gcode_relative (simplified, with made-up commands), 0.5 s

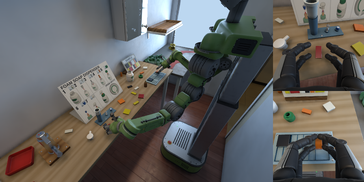R 490 -172 65, 63 0 -77, 0 -100 0, 0, tips 18 -9 143, 18 5 142, -18 17 146, -18 -16 146. L 457 590 45, 77 -15 -62, -19 -98 0, 40, tips 18 28 146, 18 -28 147, -18 -29 147, -18 28 146. Base. Camera 43 888 712, 44 -64 -63, -83 -55 -2

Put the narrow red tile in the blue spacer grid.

T1 G91 G1 X5.1 Y0.9 Z-4.2
T2 G91 G1 X3.9 Y-0.8 Z-8.7 A0.0 B0.0 C0.0 S37.2
T2 M100 (thumb) 0.0 -2.2 0.9
T2 M100 (index) 0.0 3.0 0.7
T2 M100 (middle) 0.0 2.3 0.7
T2 M100 (ring) 0.0 -2.3 0.9
